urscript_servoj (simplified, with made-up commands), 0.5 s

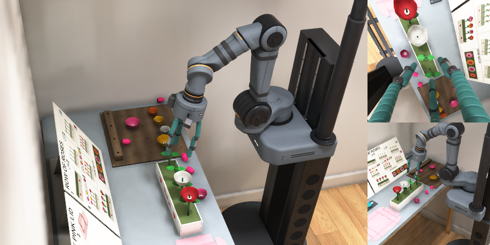R joints -35 31 -10 133 -9 51 55, 452 120 187, 21 6 -98, 90 39 22, 68. Torso joints 715. Base. Camera 821 1331 1332, -23 -74 -63, -96 27 5
servoj([-0.6032, 0.5387, -0.1659, 2.3271, -0.1652, 0.8895, 0.9541])
rq_move(119)
set_torso([0.715])
set_base([0.000, 0.000, 0.0000])

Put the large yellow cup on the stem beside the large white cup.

servoj([-0.1871, 0.4660, -0.0740, 2.3176, -0.2005, 0.9801, 0.3161])
